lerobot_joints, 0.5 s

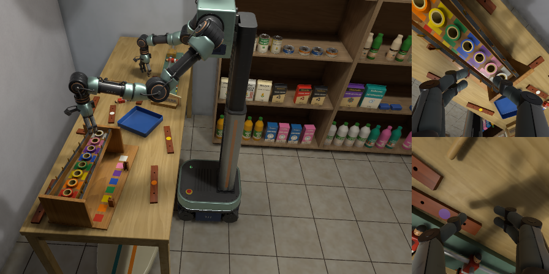R joints 18 21 58 20 -78 41, 491 -420 57, 0 0 -100, 62 -78 0, 48, tips 0 -33 146, 12 32 147, -12 32 147. L joints 42 26 63 19 -106 113, 590 453 291, 0 1 -100, 58 -82 -1, 45, tips 0 31 145, 12 -30 146, -12 -31 147. Torso joints 931. Base. Camera 98 1538 1260, -2 -74 -67, -100 -2 5
{"right_j1.pos": 18.3, "right_j2.pos": 20.8, "right_j3.pos": 57.8, "right_j4.pos": 20.1, "right_j5.pos": -77.8, "right_j6.pos": 40.5, "right_grip.pos": 38, "right_thumb_x.pos": 0.0, "right_thumb_y.pos": -33.4, "right_thumb_z.pos": 146.0, "right_index_x.pos": 11.5, "right_index_y.pos": 31.7, "right_index_z.pos": 146.7, "right_middle_x.pos": -11.5, "right_middle_y.pos": 32.0, "right_middle_z.pos": 146.8, "left_j1.pos": 41.9, "left_j2.pos": 25.7, "left_j3.pos": 62.5, "left_j4.pos": 19.2, "left_j5.pos": -106.3, "left_j6.pos": 113.2, "left_grip.pos": 35, "left_thumb_x.pos": 0.0, "left_thumb_y.pos": 31.4, "left_thumb_z.pos": 145.2, "left_index_x.pos": 11.5, "left_index_y.pos": -29.9, "left_index_z.pos": 146.3, "left_middle_x.pos": -11.5, "left_middle_y.pos": -30.7, "left_middle_z.pos": 146.8, "t1.pos": 931.1, "forward.pos": 0.0, "left.pos": 0.0, "turn_left.pos": 0.0}

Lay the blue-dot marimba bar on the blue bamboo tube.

{"right_j1.pos": 17.5, "right_j2.pos": 21.6, "right_j3.pos": 59.4, "right_j4.pos": 20.9, "right_j5.pos": -78.7, "right_j6.pos": -0.4, "right_grip.pos": 38, "right_thumb_x.pos": 0.0, "right_thumb_y.pos": -32.9, "right_thumb_z.pos": 145.4, "right_index_x.pos": 11.5, "right_index_y.pos": 31.4, "right_index_z.pos": 146.7, "right_middle_x.pos": -11.5, "right_middle_y.pos": 32.0, "right_middle_z.pos": 146.8, "left_j1.pos": 41.9, "left_j2.pos": 25.7, "left_j3.pos": 62.5, "left_j4.pos": 19.2, "left_j5.pos": -106.3, "left_j6.pos": 113.2, "left_grip.pos": 36, "left_thumb_x.pos": 0.0, "left_thumb_y.pos": 31.6, "left_thumb_z.pos": 145.3, "left_index_x.pos": 11.5, "left_index_y.pos": -30.1, "left_index_z.pos": 146.3, "left_middle_x.pos": -11.5, "left_middle_y.pos": -30.8, "left_middle_z.pos": 146.7, "t1.pos": 931.1, "forward.pos": 0.0, "left.pos": 0.0, "turn_left.pos": 0.0}
